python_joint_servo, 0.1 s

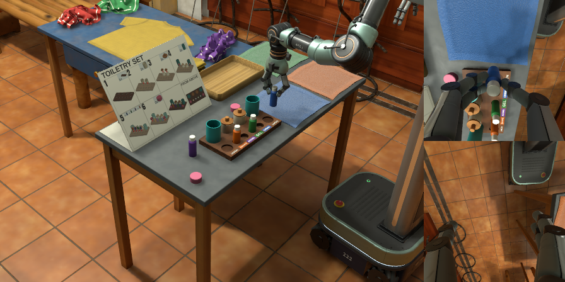R joints -37 79 125 59 -66 -52, 293 -398 205, 0 0 -100, 0 100 0, 126, tips 0 -75 146, 12 74 147, -12 74 147. L joints -16 41 105 39 -85 15, 343 415 124, 0 0 -100, -100 -9 0, 20, tips 0 19 145, 12 -18 146, -12 -18 146. Torso joints 862. Base. Camera -703 1699 1117, 59 -54 -60, -67 -74 1
right.servo_j([-0.654, 1.371, 2.181, 1.022, -1.150, -0.909])
right.gripper.move(0.126)
right.move_thumb(0.000, -0.075, 0.146)
right.move_index(0.012, 0.074, 0.147)
right.move_middle(-0.012, 0.074, 0.147)
left.servo_j([-0.285, 0.715, 1.824, 0.683, -1.479, 0.255])
left.gripper.move(0.020)
left.move_thumb(0.000, 0.019, 0.145)
left.move_index(0.012, -0.018, 0.146)
left.move_middle(-0.012, -0.018, 0.146)
torso.move(0.862)
base.move(0.000, 0.000, 0.000)

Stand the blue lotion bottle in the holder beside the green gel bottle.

right.servo_j([-0.654, 1.369, 2.181, 1.021, -1.151, -0.910])
left.servo_j([-0.345, 0.840, 1.794, 0.796, -1.379, 0.258])
left.gripper.move(0.005)
left.move_thumb(0.000, 0.013, 0.143)
left.move_index(0.012, -0.012, 0.145)
left.move_middle(-0.012, -0.013, 0.144)
